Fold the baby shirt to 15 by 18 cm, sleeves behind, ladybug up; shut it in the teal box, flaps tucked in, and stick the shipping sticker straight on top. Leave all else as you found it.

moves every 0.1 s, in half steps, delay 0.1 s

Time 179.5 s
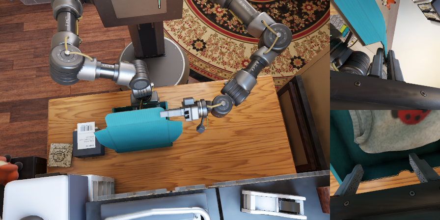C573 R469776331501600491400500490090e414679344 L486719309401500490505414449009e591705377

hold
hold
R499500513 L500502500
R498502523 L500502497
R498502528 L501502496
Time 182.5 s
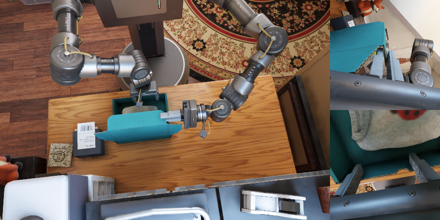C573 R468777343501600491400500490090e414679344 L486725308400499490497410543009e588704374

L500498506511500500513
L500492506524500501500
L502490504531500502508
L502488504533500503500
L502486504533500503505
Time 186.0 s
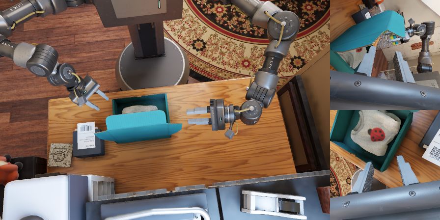C573 R425746329546586480434518427046e336676370 L511724308402521501484421559036e593691379

R469472457488472486496 L500510500474510487497
R471474451488472486500 L501508501474508487500
R477474448487472485496 L501508501473508488496
R481476450487472485500 L501510501473508488500
R486478451488472486496 L500508500473508485500
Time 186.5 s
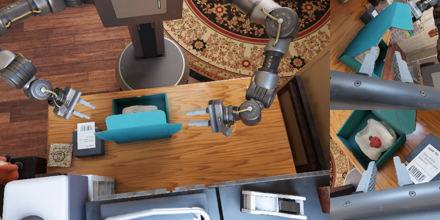C573 R417738317561577485457517411034e329681376 L511727307405532503481439577032e589683377

R491482456488472486500 L500510500473510485500
R497486462488474486500 L500508500473510488500e475500482
R503490467490476488500 L500508500473508488500e483504486
R508492471488480489500 L499508501474508487497e483502486
R510492474490480490500 L500508503474508487500e483500486
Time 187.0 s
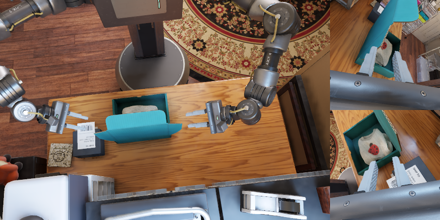C573 R414734305573568494482511402030e333682371 L511729306410544500482463591032e586677377

R509494476491480489497 L499508501473510488496e478500482
R511494477491480489500 L497508500473510488500e480502484
R511496480493482490500 L497508500474508487500e481500485
R514496483493482490500 L497508500474508487500e483500489
R515498487491482492500 L496506502476508488500e481502485
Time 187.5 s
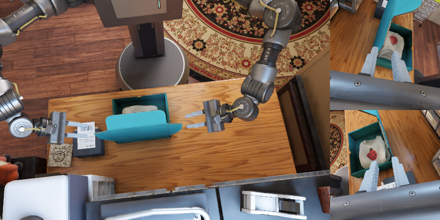C573 R417732297580560503501504400027e340682365 L510731305415553496487487598028e585672378

R511500494494488495500 L499504501483504492500
hold
hold
R500500506 L499500504
hold
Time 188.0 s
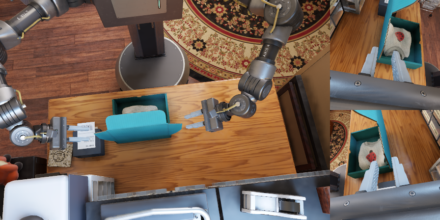C573 R419731295582557508510500400027e344682361 L510732304418557492490500600028e585669378

hold
R519514504 L485514502
R536528506500500500497 L470528500500500500497e478542468
R541536506499500499500 L465534497e476552464
R537532504 L467532497e476548467
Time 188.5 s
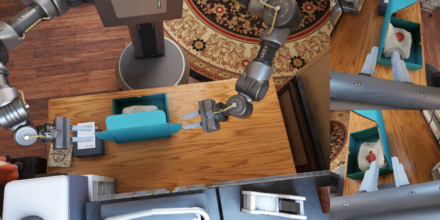C573 R422734295582557508510500400026e345684360 L507734304418557492490500600028e584671377

R531524505 L472526498497500500500e473536470
R527518506499500501500 L477520501e475530474
R519514506 L485512502e478526477
R512510505497500500500 L490510502
R504506504
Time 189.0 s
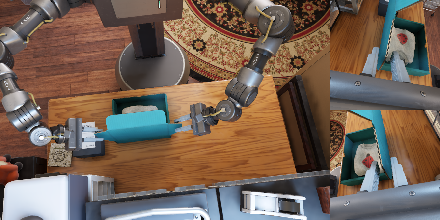C573 R430740296581557508510499401024e347688358 L500740303418557491490501600025e581677373

hold
hold
R502500504500500500493 L502500504499500499492
hold
hold
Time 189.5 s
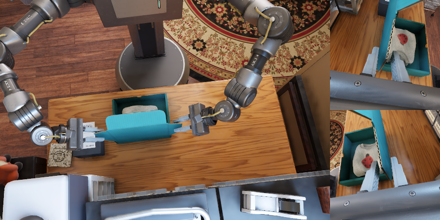C573 R430741296582557507510498401024e347688358 L499741303419557491490501600025e581677373

hold
R502500504500500500493 L500500503500500500493
hold
hold
hold
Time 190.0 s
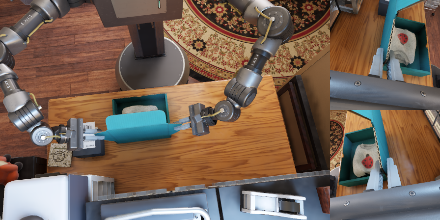C573 R430741296582557507510498401010e347688357 L499741303419558491490502600009e581677373

R500502503500508500500 L500502503500492500500
R500502503500516500500 L500500503499484501500
R502500504500522500500 L499498504499478501500
R502498504500524500500 L500498503500476500500
R502500504501526499500 L499500504500474500500
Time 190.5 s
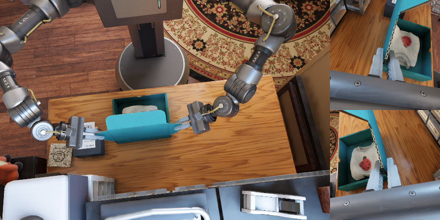C573 R430741295582557497498498400010e344690360 L499741303420557481479502598009e583677374

R500502506501528499500 L500502506500472500500
R500502508500530500500 L500502508500470500500
R500502511500532500500 L499502510499468501500
R502500510500534500497 L499502510499466501500
R502500510500534500508 L499502510501466501500
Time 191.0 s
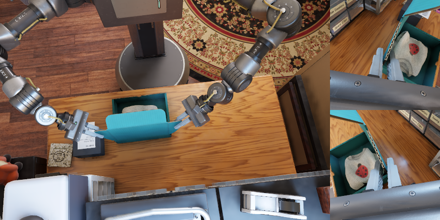C573 R430741296579557476472499404010e336693366 L499741304428557461453502588010e588676378

R502500510499534499490e499506501 L496502510501468501500
R502502510499534499504e501502499 L496502510500468500500
R503500511501534499500 L496502510500466500500e477494484
R502500510501534499500 L499502510500466500500e471490481
R506500511500532500500 L496502507500466500500
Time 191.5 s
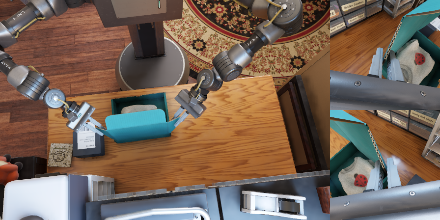C573 R430741298568556453444499417010e332694370 L498741306442557441429501571010e588674379

R507500510500534500497 L493504507500466500500
R507500510500534500500 L493502507500466500500
R507500510500532500508 L493502507500466500500
R506502508500534500500 L493502507500466500500
R506502508500534500500 L493504507500466500500
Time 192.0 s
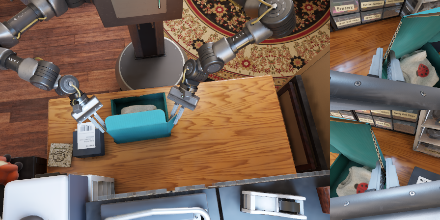C573 R431741300551556435422499438009e335692367 L497741307462556426411501546010e579668375

R509500508500532500500 L493504507500468500500e411470469
R509500508500528500500 L492502506500470500500e406470472
R509502508501526499500 L492502506500472500500
R509500508501524499500 L493502507501474499500
R507500507501514501500 L495502506501484499500
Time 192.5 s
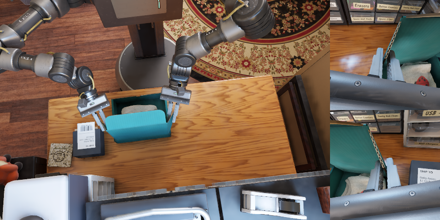C573 R432741301533555423408500461009e346686359 L496741308483555419402500521010e557658369

hold
hold
hold
R509500508500500500504 L493502507500500500503
R515500511500500500509 L489502509500500500509
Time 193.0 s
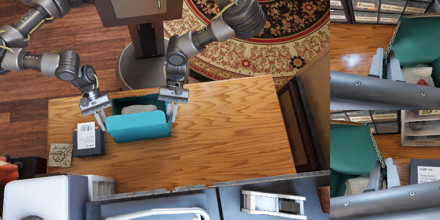C573 R433741302529556422407500464009e352682356 L495741308487556418401501516009e549656368

R519500512 L485502510500502500500
R519502515500496500507 L482502511500504500508
R519502515500490500500e490518502 L482504511500510500500
R516502512501482501507 L482504511501516499508
R515500511501476501500 L485502510501522499500
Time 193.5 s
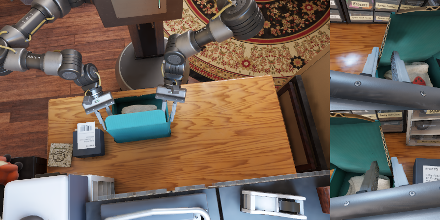C573 R436741304533556424408500460032e353682355 L492741309483556419402501522032e548656367

R513500512500472500508 L488502510500528500508
R512500514500470500500 L489502512501532501500
R512500514500468500508 L492500512501534501507
R512500514499466499500 L489500512500534500500
R510500515499464499507 L489500512500534500508e561544513
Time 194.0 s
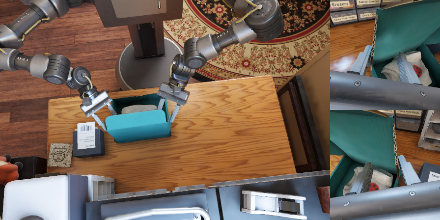C573 R438741306550557435421499438050e342689361 L490741311463557426411501546050e567663370

R508500515500464500500 L488500513500536500500e553540514
R505500515500464500507 L491500516500536500507e549540512
R506498517501464499500 L493500516501536501500e540536510
R506498517501464499508 L495500514500536503507e533532509
R503500517500466500500 L495502517499534501500
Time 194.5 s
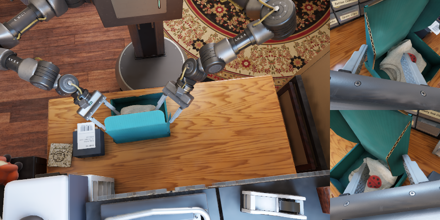C573 R439741309568556453444499417072e334694368 L488741314443557440428502570072e581671375

R502502515500468500506 L495502517500532500507
R502502515500470500500 L496502516501530499500
R500502514500474500506 L498502514500528500506
R499502513500478500500 L500502511500522500500
R499502513500482500504 L500502511500516500503
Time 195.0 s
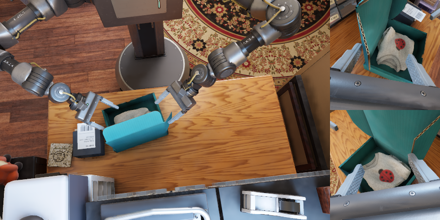C573 R439741312577556471466498406086e332695370 L488741317430556457449502586087e587674378

R500502511501486501500 L500502511500514500500
R500500508501490501500 L499502510501512501500
R502500507500494500500
hold
hold
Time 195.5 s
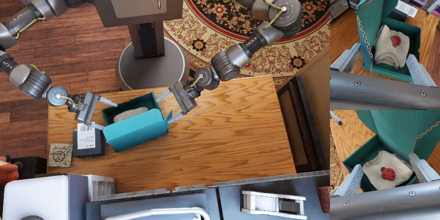C573 R438741313580557478475498403090e332695370 L488741318426556463457501590090e588675379

hold
hold
hold
hold
hold
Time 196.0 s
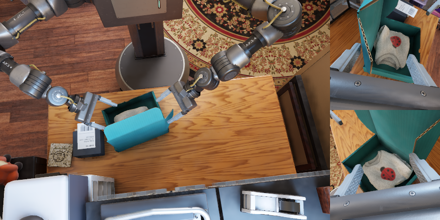C573 R438741313580557478475498403090e332695370 L488741318426556464457501590090e588675379

hold
hold
hold
hold
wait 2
R492492512500500500497 L513488515500500500494
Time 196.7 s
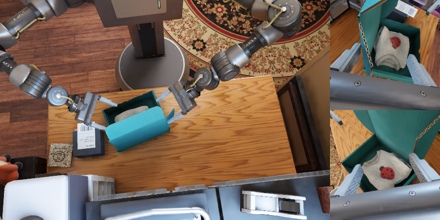C573 R438741313580557478475498403090e332695370 L488741318426556464457501590090e588675379

R484484520500500500493 L526474527500500500488
R480482528 L534466529
R481488529500498500497 L532470524499500499483
R484494523 L532476516
R489498520499498501491 L530480512500500500476e512492517
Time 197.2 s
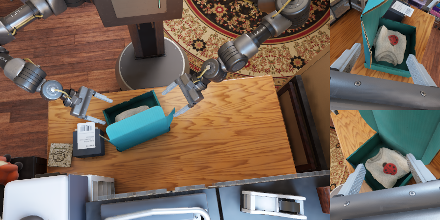C573 R434738318580557479475499403080e328694374 L495734323426557463457502590090e594672385

R495504526499488504500e510494490 L529486510
R500512530500478506491e518488481 L527490506500502500480
R501524531500472508500e522492474 L528496496500506500500
R501536531500470508491 L529502481501510499494
R503544532500470508500 L530502462501514499500
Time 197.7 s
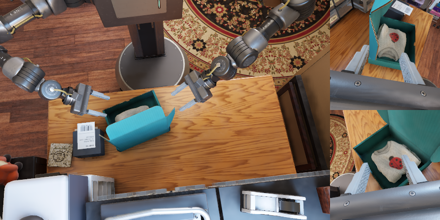C573 R433741325579560491491497400055e327692375 L502731323425557465459502591054e599670391

R503550532500470508491 L531504449500516500493
R502554530500470508500 L533504438500514500500
R502554530500472508491 L533504432500514500494
R502556527502472510500 L529502431500514500500
R501554523500470508491 L525504438500514500493
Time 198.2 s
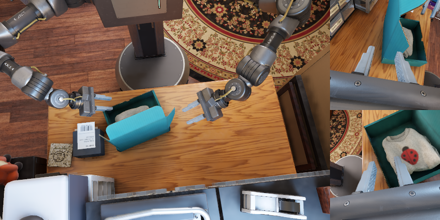C573 R433754332574566512518498402035e332694369 L510732308421557476472501596041e595673386

R499548518500470508500 L517504456500514500500
R499542516500474508500 L510506474500512500500
R499538510499484507500 L504504490500508500500
R500532506 L500504500
R500520503 L497502503
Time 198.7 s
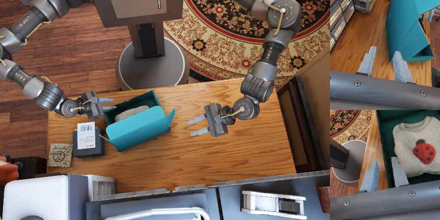C573 R433765335566571527538500408026e341695362 L514733298419557485482501598034e588676378

R500506503500500500500
hold
hold
hold
hold
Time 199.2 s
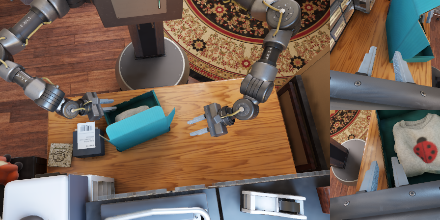C573 R433767335565571527538500408026e341696361 L513733298419557485482501598034e587676378

R502516504500500500497 L492506503500500500497
R503532506 L482510502
R503536506 L477512501
R502532504500502500497 L477510501
R500522506 L480510504
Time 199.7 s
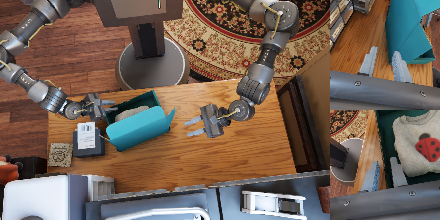C573 R433772335566570527538500408020e342699361 L510735298419557485482501598031e586677377

R500514506500500500497 L483508503500500500497
R502506504 L487506502
R502504504500500500497 L493504502
R500502503
R500500503500500500496
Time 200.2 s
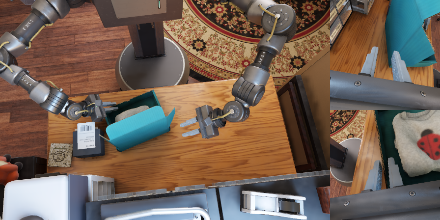C573 R434775335566570527538500407014e342701360 L506736298419557485482501598028e584678375

hold
R500500503499500501497
hold
R502502504500500500497
hold
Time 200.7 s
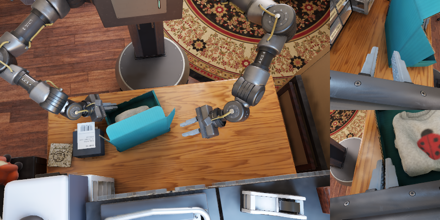C573 R433775335565571527538500407003e342700360 L506736298419557485482501598028e584678375

hold
R500502503
hold
R500502503500500500507
R502502504500502500500
R504502504500504500500
R507502507500506500500
R510502507500506500500
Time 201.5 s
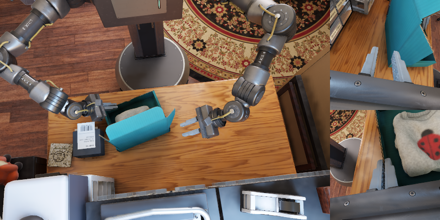C573 R434775336566571526537500407003e342701361 L506736298419557485482501598028e584678375

R513502509500508500500
R516500512501510499500
R516500512501512499500
R519502512500512500500
R519502512500512500500e512502490
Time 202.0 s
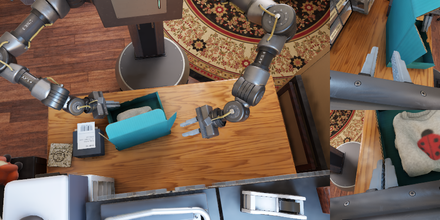C573 R437775337568571521529500404003e340702362 L506736298419557485482501598028e584678375

R519500512500514500500e510506493
R519500512500514500500e508512494
R520500511501512499500e511514491
R517500511501510499500e511510491 Le481512482
R517500511499510499500e512510490
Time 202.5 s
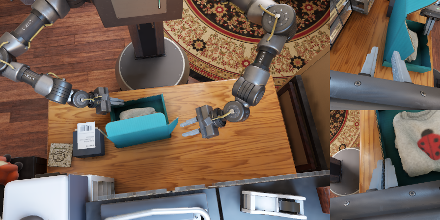C573 R442775340569571513518500402003e340704362 L506736298419557485482501598028e584678375

R514500508499510499500
R512502508500508500500
R509500505
R506502505500502500500
hold
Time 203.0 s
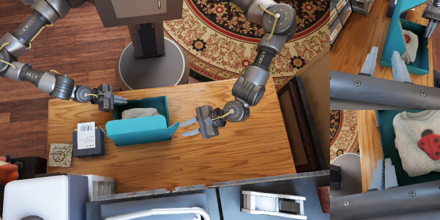C573 R445775341570571507510500401003e340705362 L506736298419557485482501598028e584677375

R502500504
hold
hold
L495500506
L490500507503500500503
L488502510
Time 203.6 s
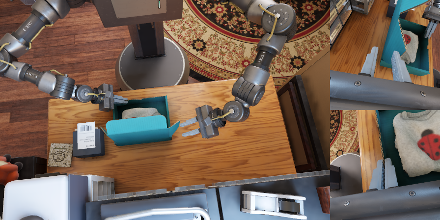C573 R445775341570571507510500401003e340705362 L506736298419557485482501598028e584677375

L489502512501498501506
L491500513
L491500513500500500503
R500502503500500500500 L486500512
R500502503 L483500512500500500503
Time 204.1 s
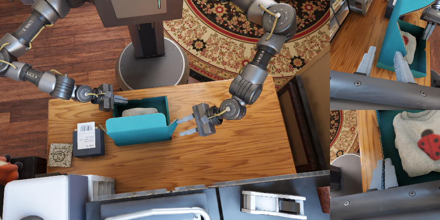C573 R445775341571570507510500400003e340705362 L503736300419557485482499598037e584677375

L482500511
L481502509
L479502508
L479502508
L478502506
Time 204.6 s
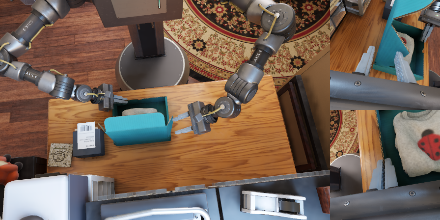C573 R445775341571570506509500400003e340705362 L499736302419557486482499598040e583677374

L479502505
L480502504
L483502501
L484502499
L486500498
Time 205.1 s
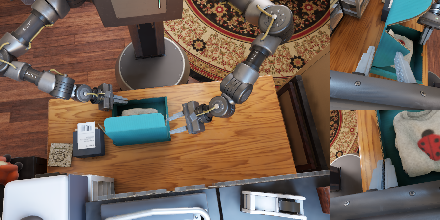C573 R445775341571570506509500400003e340705362 L494736302419557486482499598040e581677373

L487500499
hold
L496502502
L499502501
hold
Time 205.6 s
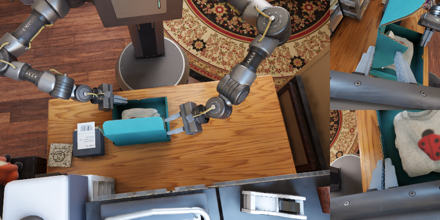C573 R445775341571570506509500400003e340705362 L492736301419557486482499598040e579677372

hold
L504500504
L510500507
L516502509
L522502509500500500496
